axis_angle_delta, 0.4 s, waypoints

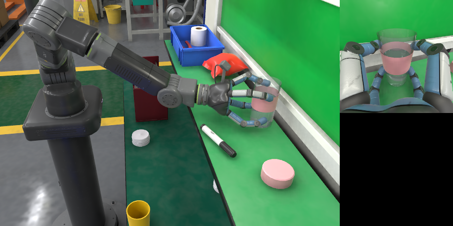R 629 -401 1049, 94 -33 -4, -26 -66 -71, 85, tips 0 -52 146, 50 3 146, 2 49 146, -48 -2 146. Camera 283 -1043 1460, 12 83 -54, 99 -14 0

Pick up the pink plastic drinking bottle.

position: -0.5 -0.5 3.0; rotation: 0.47 -0.62 -0.62 0.1; gripper: 7.0; thumb: 0.0 1.1 -0.1; index: -1.4 -0.7 -0.2; middle: -0.4 -1.6 -0.2; ring: 1.6 0.5 -0.3
